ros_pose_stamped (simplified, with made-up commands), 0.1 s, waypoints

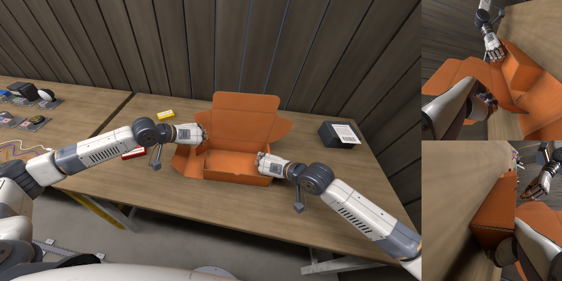R 537 -140 22, 69 -3 -72, 4 100 0, 5, tips 12 32 124, 20 51 125, 5 52 125, -13 54 121, -27 76 109. L 549 133 103, 60 -14 -78, -5 98 -21, 0, tips 15 -42 124, 21 -51 126, 4 -50 125, -13 -51 122, -28 -53 110. Base. Camera 126 14 591, 66 11 -74, 17 -99 0
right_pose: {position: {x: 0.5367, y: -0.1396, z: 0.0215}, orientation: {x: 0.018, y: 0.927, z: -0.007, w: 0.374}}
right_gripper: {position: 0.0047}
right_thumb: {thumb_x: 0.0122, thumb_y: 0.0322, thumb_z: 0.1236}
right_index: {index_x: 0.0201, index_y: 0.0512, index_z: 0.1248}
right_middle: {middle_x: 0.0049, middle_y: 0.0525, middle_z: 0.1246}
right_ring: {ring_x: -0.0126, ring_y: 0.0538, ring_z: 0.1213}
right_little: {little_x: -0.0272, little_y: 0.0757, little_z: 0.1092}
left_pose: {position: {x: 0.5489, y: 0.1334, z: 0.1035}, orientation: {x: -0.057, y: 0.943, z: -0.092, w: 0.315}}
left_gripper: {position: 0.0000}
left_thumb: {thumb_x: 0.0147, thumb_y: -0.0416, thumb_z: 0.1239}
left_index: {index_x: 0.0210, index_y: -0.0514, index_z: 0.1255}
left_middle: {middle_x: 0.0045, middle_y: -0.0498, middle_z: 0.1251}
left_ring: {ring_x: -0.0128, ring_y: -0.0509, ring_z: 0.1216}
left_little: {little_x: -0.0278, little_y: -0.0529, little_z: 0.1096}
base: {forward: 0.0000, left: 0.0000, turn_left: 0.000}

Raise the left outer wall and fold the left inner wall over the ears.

right_pose: {position: {x: 0.5367, y: -0.1409, z: 0.0124}, orientation: {x: 0.016, y: 0.924, z: -0.008, w: 0.381}}
right_gripper: {position: 0.0003}
right_thumb: {thumb_x: 0.0131, thumb_y: 0.0486, thumb_z: 0.1189}
right_index: {index_x: 0.0196, index_y: 0.0427, index_z: 0.1209}
right_middle: {middle_x: 0.0043, middle_y: 0.0502, middle_z: 0.1234}
right_ring: {ring_x: -0.0125, ring_y: 0.0523, ring_z: 0.1206}
right_little: {little_x: -0.0279, little_y: 0.0764, little_z: 0.1092}
left_pose: {position: {x: 0.5635, y: 0.1595, z: 0.0784}, orientation: {x: -0.072, y: 0.946, z: -0.124, w: 0.292}}
left_gripper: {position: 0.0003}
left_thumb: {thumb_x: 0.0155, thumb_y: -0.0439, thumb_z: 0.1224}
left_index: {index_x: 0.0213, index_y: -0.0481, index_z: 0.1246}
left_middle: {middle_x: 0.0045, middle_y: -0.0493, middle_z: 0.1249}
left_ring: {ring_x: -0.0127, ring_y: -0.0514, ring_z: 0.1216}
left_little: {little_x: -0.0277, little_y: -0.0529, little_z: 0.1097}
